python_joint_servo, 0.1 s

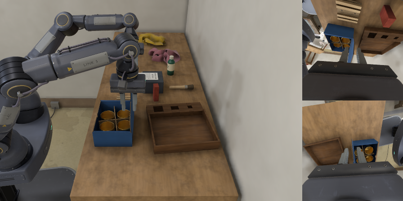R joints -2 31 14 55 -26 98 -69, 539 -235 240, 1 1 -100, -98 17 0, 26. L joints 8 45 33 51 -7 88 -76, 586 103 199, -5 -58 -81, 100 -6 -2, 25. Torso joints 389. Base. Camera 483 -943 772, 15 80 -58, 99 -17 2
right.servo_j([-0.035, 0.532, 0.239, 0.967, -0.455, 1.718, -1.205])
right.gripper.move(0.026)
left.servo_j([0.146, 0.782, 0.579, 0.885, -0.125, 1.537, -1.325])
left.gripper.move(0.025)
torso.move(0.389)
base.move(0.000, 0.000, 0.000)

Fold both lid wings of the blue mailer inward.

right.servo_j([-0.039, 0.547, 0.239, 0.944, -0.466, 1.731, -1.224])
left.servo_j([0.117, 0.833, 0.587, 0.793, -0.142, 1.607, -1.390])
